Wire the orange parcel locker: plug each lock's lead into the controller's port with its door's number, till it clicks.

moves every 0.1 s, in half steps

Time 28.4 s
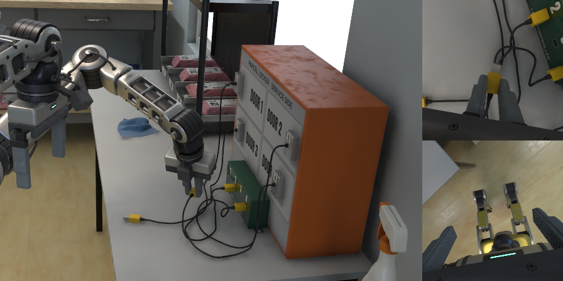C524 R437616471500600500478500402110e405580410 L502677572515594531591500458017e436607592

L536504521500594500500
L540508523502594501500
L546510525502590501500
L550516525500578500500e496540521
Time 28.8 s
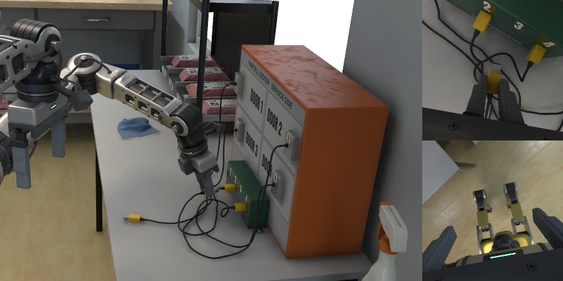C524 R437616471500600500478500402110e405580410 L511679577530594515545500411017e430614599

L549522524501560498500
L539526520501534498500
L530522512
L518512505
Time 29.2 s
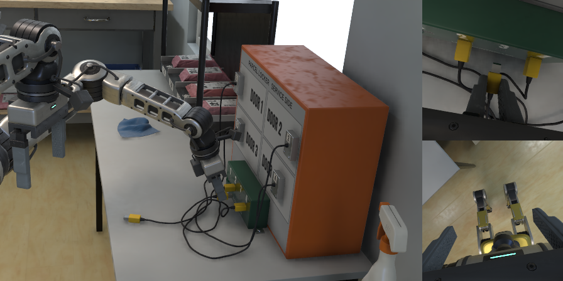C524 R437616471500600500478500402110e405580410 L519684581533594508525500403017e433619600

hold
hold
hold
L508502503
L517504504500502500500
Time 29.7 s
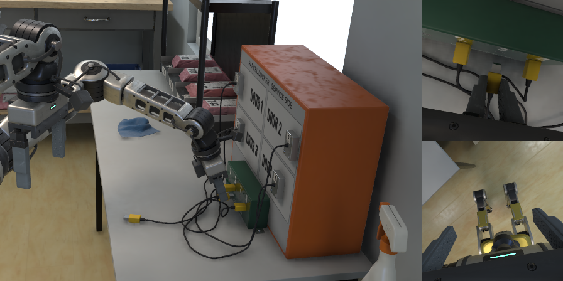C524 R437616471500600500478500402110e405580410 L520684581534594509525500403017e434618599

L519504503
L518500505
L520498506
L523500505
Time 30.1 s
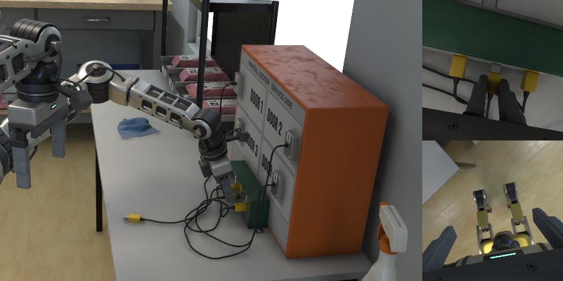C524 R437616471500600500478500402110e405580410 L524685582533594508524500403017e437618596

L528498508
L531500508
L530500510
L525500509
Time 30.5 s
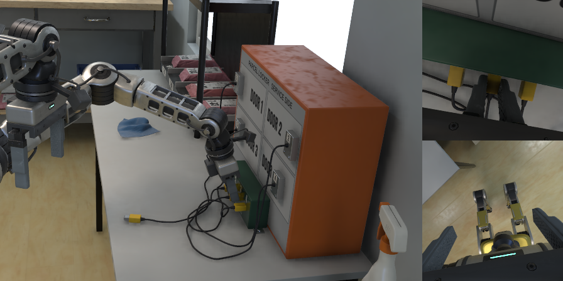C524 R437615471500600500478500402110e405580410 L526685583531595508524500403017e441618593

L522500507502498494500
L517500506
L508500503
L497500501
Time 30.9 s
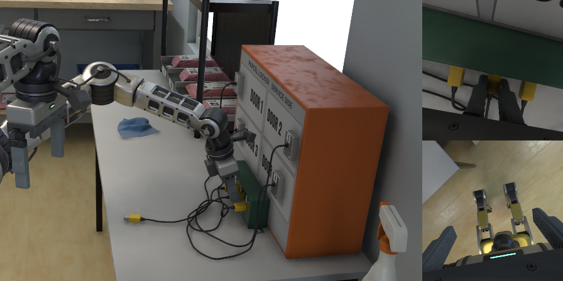C524 R437616471500600500478500402110e405580410 L526685583532594508524500403017e440618594

L496500500
hold
hold
L496498500500500500512
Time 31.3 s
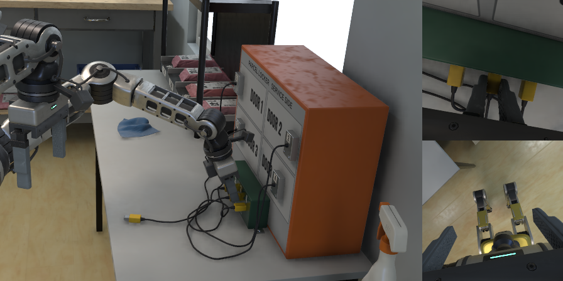C524 R438616471500600500478500402110e405580410 L526685583534594508524500403017e439618595

hold
L498498499
hold
L500498500
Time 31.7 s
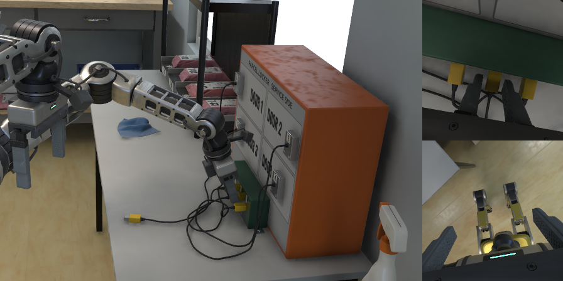C524 R437616471500600500478500402110e405580410 L526685582534594508524500403029e439618595

L491482499
L479464496500496500500
L459456490500480500500
L440458485499462502500
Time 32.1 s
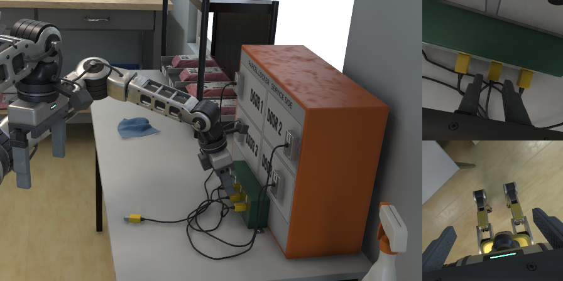C524 R437616471500600500478500402110e405580410 L523679582534594509527500404029e435615597

L430468483499440502500e472482510
L427480484500424500500e483480501
L432492484500414500500e495474490
L435498487499410502500e505472482
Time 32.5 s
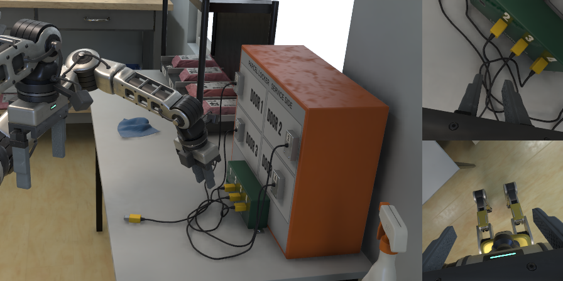C524 R437616471500600500478500402110e405580410 L508673578526594523568499427029e430611598

L439502487499408502500e510474478
L442504487500408500500
L445504486500410500500
L446506484500410500500
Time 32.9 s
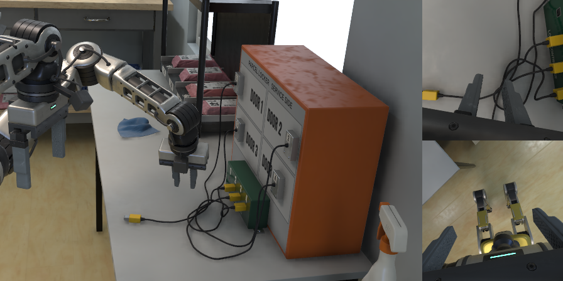C524 R437616471500600500478500402110e405580410 L493674575503594534600499493029e432605593

L446508484499408502500
L447508483499408502500
L448510481500410500500
L448512481500410500500
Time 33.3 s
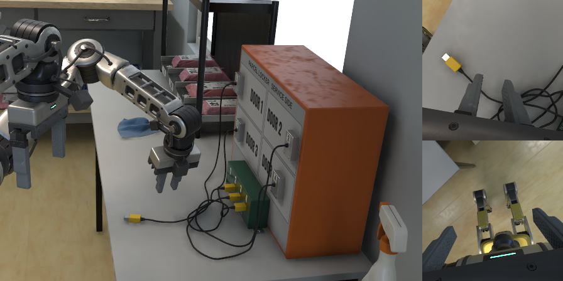C524 R437616471500600500478500402110e405580410 L482676571480594528582500557029e433603591

L446514480498410499500e485510519
L445518479498412499500
L448522478500420500500
L456524479500432500500
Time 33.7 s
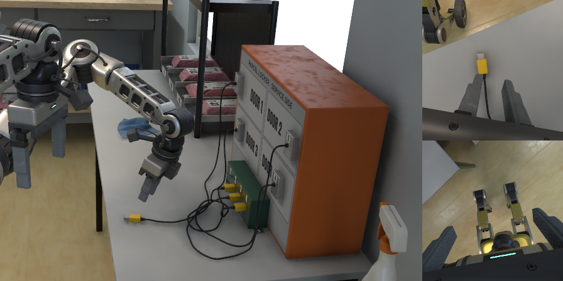C524 R437616472500600500478500402110e405580410 L470679567468594510531500595029e429605595

L469526485500452500500
L481524493500470500500
L493514496500484500500
L498504499
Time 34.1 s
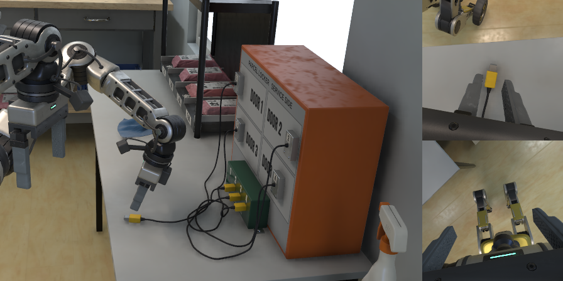C524 R437616471500600500478500402110e405580410 L466684564466594502505500600029e426607598

hold
hold
L500516500500496500500
L502534501500490500500
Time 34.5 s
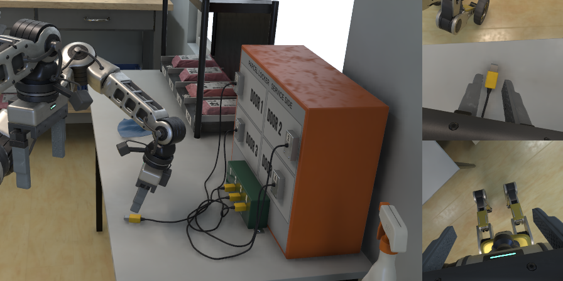C524 R437616471500600500478500402110e405580410 L466686564466594501503500600029e426608598

L502540501
L502536501500496500500
L501528498
L500518500
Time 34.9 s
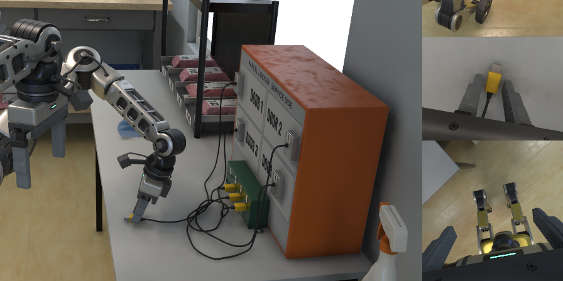C524 R437616471500600500478500402110e405580410 L466693564466594500500500600029e429610598

L500508500
hold
hold
L500500500500500500471
hold
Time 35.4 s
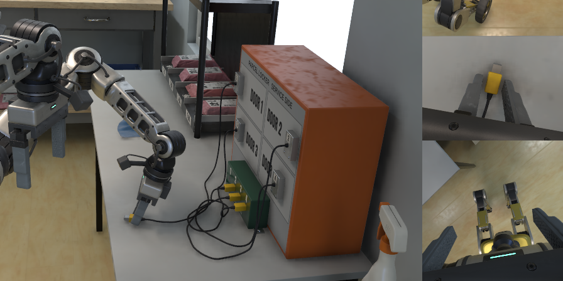C524 R437616471500600500478500402110e405580410 L466694564466594500500500600018e429610598

hold
hold
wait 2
L503478502
L509454508500506500500
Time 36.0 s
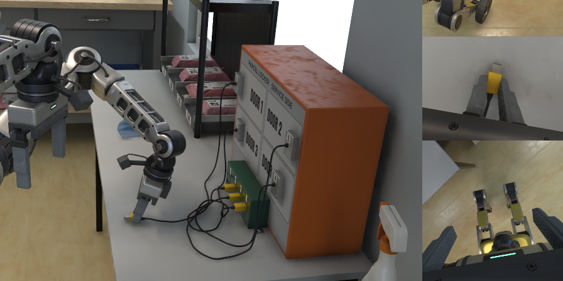C524 R437616471500600500478500402110e405580410 L466692565466594500500500600017e429610598

L521444523500528500500
L533446538500554500500
L542456546502574501500
L544468550502586501500
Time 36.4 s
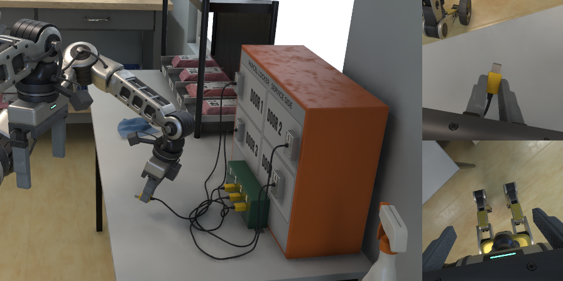C524 R437616471500600500478500402110e405580410 L472681572468594512535500594017e429607596

L543480547500592500500
L542488546500594500500
L540492542500596500500
L540494538500596500500
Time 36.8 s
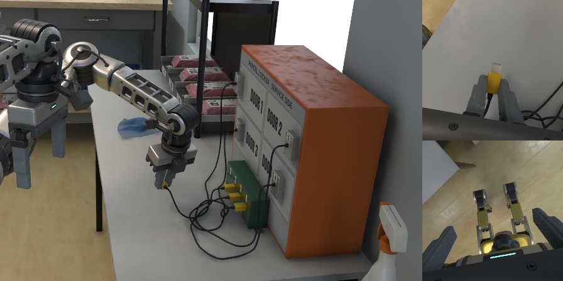C524 R437616471500600500478500402110e405580410 L480678581480594528582500558017e429607597

L539496535501596498500
L539498535500596500500e472532532
L540498533500596500500e469542537
L540500533500594500500
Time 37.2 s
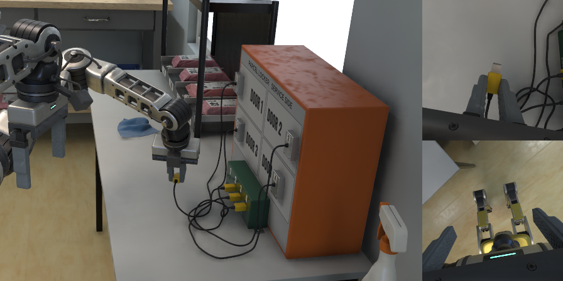C524 R437616471500600500478500402110e405580410 L489677588504594534599500490017e423614603

L540502533502594501500
L544504535502594501500
L549508539501594498500
L552512541501590498500
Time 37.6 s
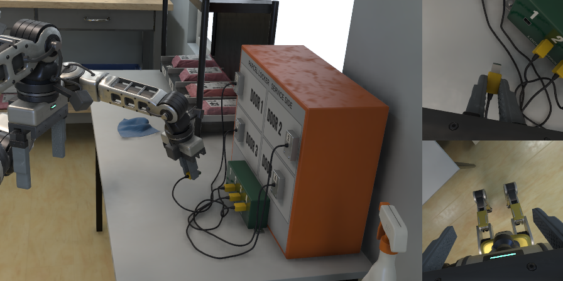C524 R437616471500600500478500402110e405580410 L498678596525594523569500428017e417625609

L554518537502576501500
L554522535502556501500
L545522526501532498500
L532520516501512498500
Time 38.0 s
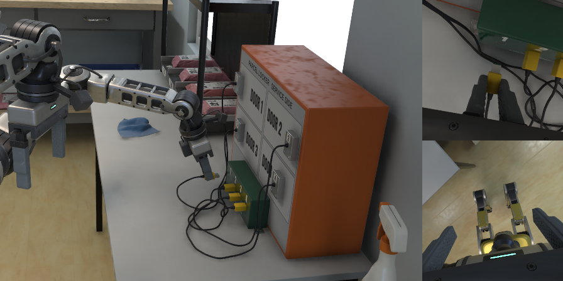C524 R437616471500600500478500402110e405579410 L510682604533594509527500404017e421625608

L518512505
hold
hold
hold
L500500500
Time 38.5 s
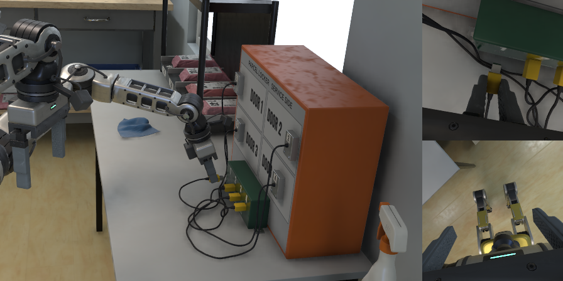C524 R437616471500600500478500402110e405579410 L513684605534594509525500403017e423623606

hold
L503500502
L512504503
L518504505
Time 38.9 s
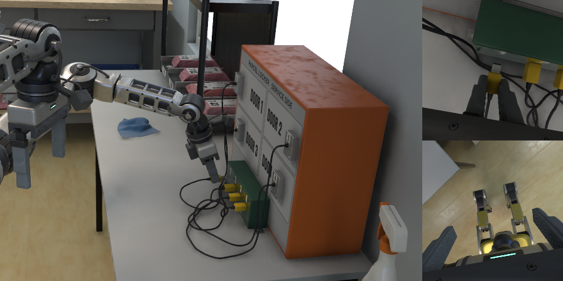C524 R437616471500600500478500402110e405579410 L515685605533594509525500403017e425622606

L518502505
L518500505
L520500506
L525498506
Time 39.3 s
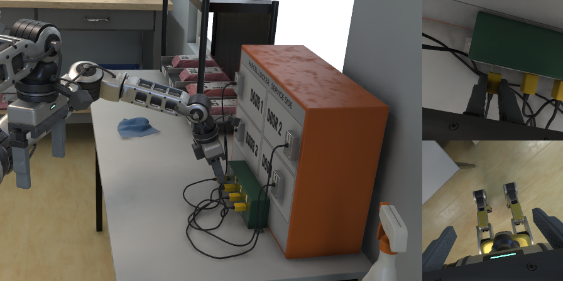C524 R437616471500600500478500402110e405579410 L518685606533594508524500403017e429621603

L531500508
L531500508
L528500508
L522500507
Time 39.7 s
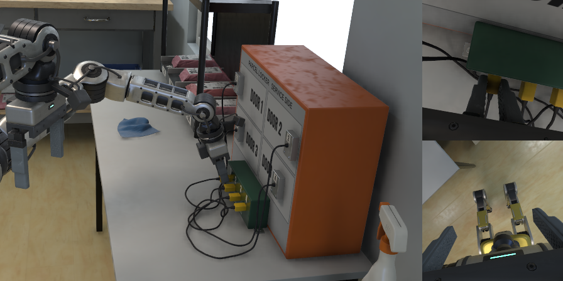C524 R437615471500600500478500402110e405579410 L520685607531595508524500403017e433620600

hold
L513500506
L502500501
L496500500
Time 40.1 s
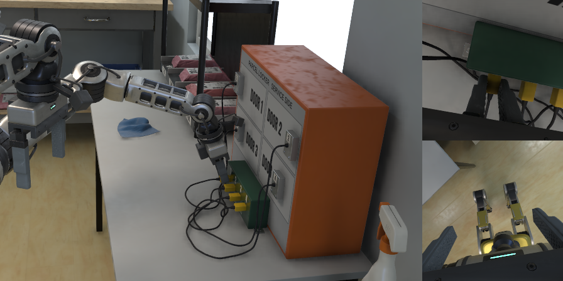C524 R438616472500600500478500402110e405580410 L520685607533594508524500403017e432620601

hold
hold
L497498498500500500527
hold
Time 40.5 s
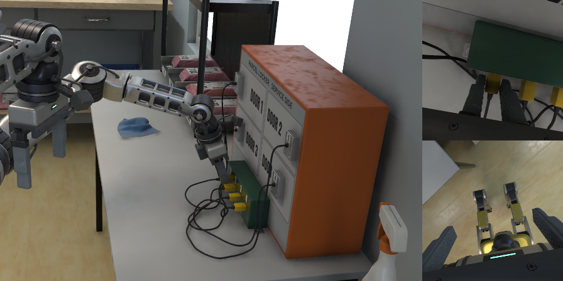C524 R438616472500600500478500402110e405580410 L520685607533594509524500403022e431620602

hold
hold
L500498500
L493482500
L487460499
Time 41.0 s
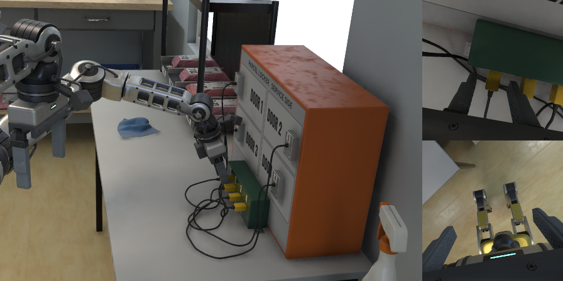C524 R438616471500600500478500402110e405579410 L519683607533594509524500403044e430620602

L474440495
L462430490
L447426487e452512526
L436428485
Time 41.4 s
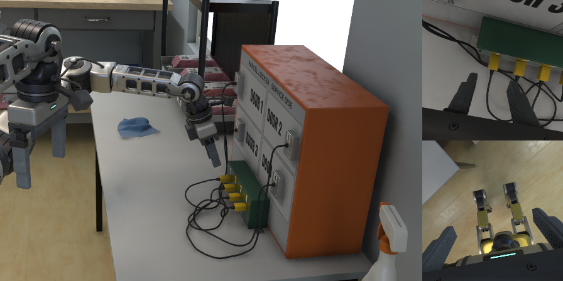C524 R437616471500600500478500402110e405580410 L511669605534594509524500403044e421620606

L433440486
L438456486
L448472488
L463484491
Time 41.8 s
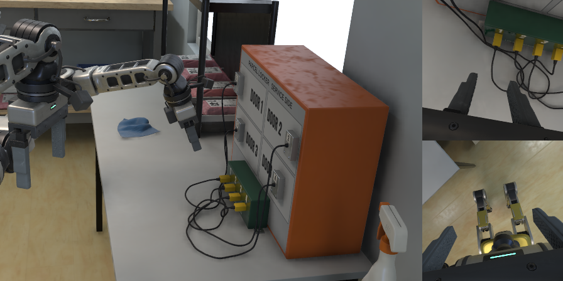C524 R437616471500600500478500402110e405580410 L500659602534594508524500403044e413630611

L480494494
hold
hold
hold
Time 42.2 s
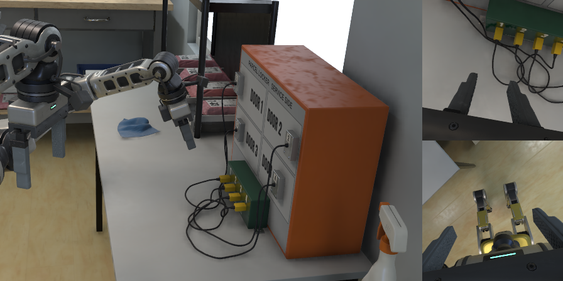C524 R437616471500600500478500402110e405580410 L496657601533594508524500403044e413634612

hold
hold
hold
hold
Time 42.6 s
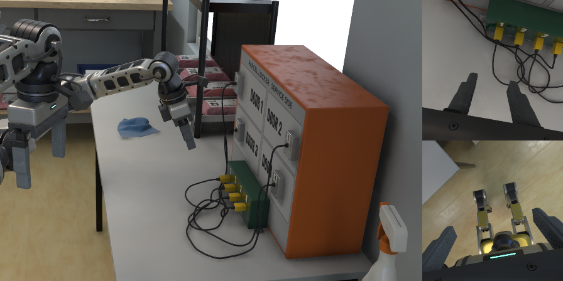C524 R437616471500600500478500402110e405580410 L496657601533594508524500403044e413634612

hold
hold
hold
hold
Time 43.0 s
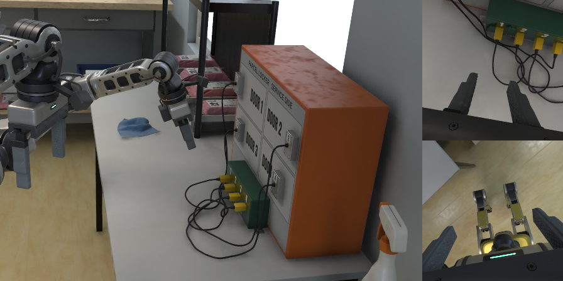C524 R437616471500600500478500402110e405580410 L496657601533594508524500403044e413634612

done
